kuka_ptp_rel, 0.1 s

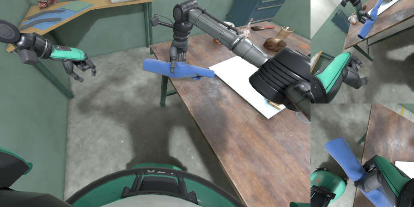R joints 80 14 -70 61 68 -96 44, 552 -48 153, -57 1 -82, 82 -2 -57, 27, tips 20 18 125, 19 63 127, 4 58 127, -13 55 122, -28 52 109. L joints 30 84 -25 114 99 -58 -23, 444 303 194, -1 0 -100, -70 72 0, 20, tips 15 -22 124, 16 -72 125, 6 -43 74, -10 -41 66, -21 -39 60. Torso joints 284. Base. Head 4 52. Camera 110 4 526, 55 4 -83, 6 -100 -1

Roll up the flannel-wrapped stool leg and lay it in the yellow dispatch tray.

R: PTP_REL {A1 -0.01, A2 0.07, A3 0.01, A4 0.19, A5 0.00, A6 -0.04, A7 0.10}
R: GRIP(12.9)
L: PTP_REL {A1 -0.08, A2 0.18, A3 0.02, A4 0.09, A5 0.13, A6 0.14, A7 -0.02}
L: GRIP(20.4)
SET_base({forward 6.5, left 2.0, turn_left 0.17})
